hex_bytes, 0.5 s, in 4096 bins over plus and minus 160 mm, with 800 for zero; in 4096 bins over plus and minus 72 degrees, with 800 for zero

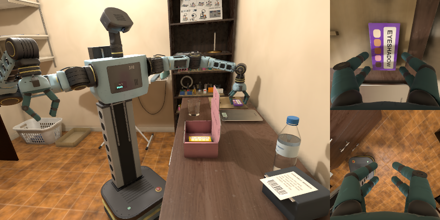R -435 217 601, 9 99 -11, -77 0 -64, 30, tips 18 -23 131, 19 23 131, -19 23 131, -19 -23 131. L 468 431 1200, 0 100 3, 99 0 -15, 68, tips 19 42 131, 19 -42 131, -19 -42 131, -19 42 131. Base. Camera 1270, -2 36 93, 100 7 0

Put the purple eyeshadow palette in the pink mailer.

800800800800800800B9D8008008008008008008008008008008008007F87FD83B8008008007678007CF80480082A8008008328008007D3800800800800
